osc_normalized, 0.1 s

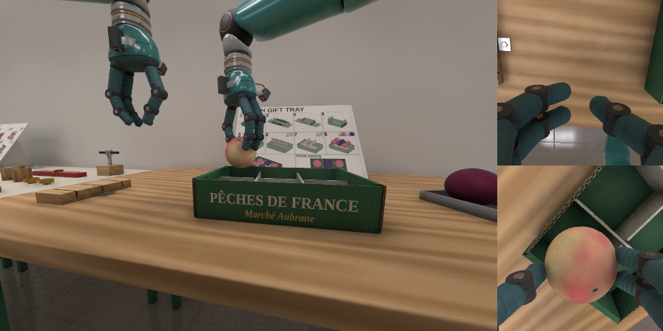R 534 116 120, -4 -4 -100, -67 -74 6, 56, tips 0 -37 145, 12 37 147, -12 37 147. L 453 293 171, 1 0 -100, 1 -100 0, 15, tips 0 17 146, 12 -16 147, -12 -15 147. Base. Camera 179 20 116, 97 21 -12, 21 -98 0

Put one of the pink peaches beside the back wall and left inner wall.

[-0.002, 0.000, -0.057, -0.001, 0.000, 0.011, 0.33, 0.000, 0.000, 0.000, 0.000, 0.000, 0.000, 0.000, 0.000, 0.000, 0.000, 0.000, 0.000, 0.000, 0.000, 0.000, 0.75, 0.000, 0.000, 0.000, 0.000, 0.000, 0.000, 0.000, 0.000, 0.000, 0.000, 0.000, 0.000]
